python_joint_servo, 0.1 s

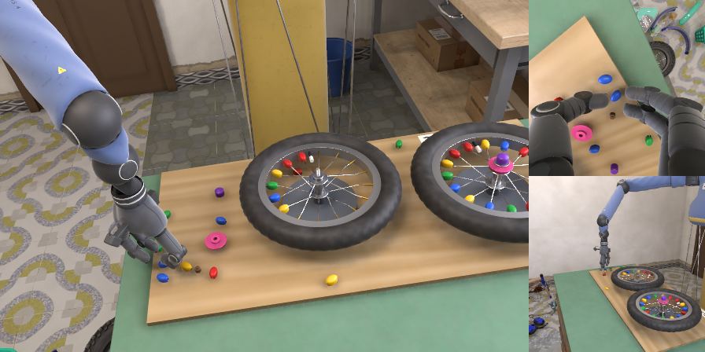R joints 83 54 -120 90 -53 -5 -102, 709 -478 44, 0 1 -100, -67 -74 0, 22, tips 0 -23 159, 15 21 160, -15 21 160. Torso joints 882. Camera 1359 -313 789, -74 9 -67, 22 97 -11
arm.servo_j([1.441, 0.939, -2.102, 1.574, -0.931, -0.080, -1.773])
arm.gripper.move(0.022)
arm.move_thumb(0.000, -0.023, 0.159)
arm.move_index(0.015, 0.021, 0.160)
arm.move_middle(-0.015, 0.021, 0.160)
torso.move(0.882)

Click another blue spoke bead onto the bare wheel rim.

arm.servo_j([1.438, 0.938, -2.101, 1.572, -0.929, -0.081, -1.768])
arm.move_index(0.015, 0.021, 0.161)
arm.move_middle(-0.015, 0.022, 0.160)
